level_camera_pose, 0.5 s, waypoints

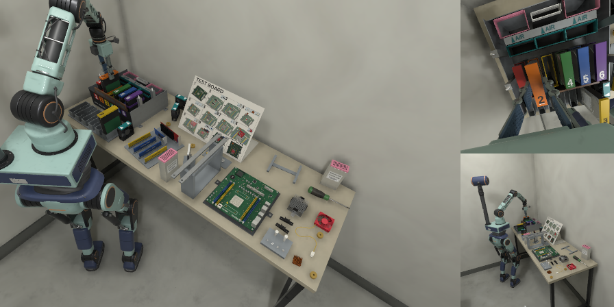R -571 806 1262, 1 100 0, 83 -1 -56, 26. Base. Camera 1009, 8 73 68, 99 -11 0
R357702566501600500583499444026 B500500500

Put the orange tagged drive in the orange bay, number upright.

R357714565501600500583499444017
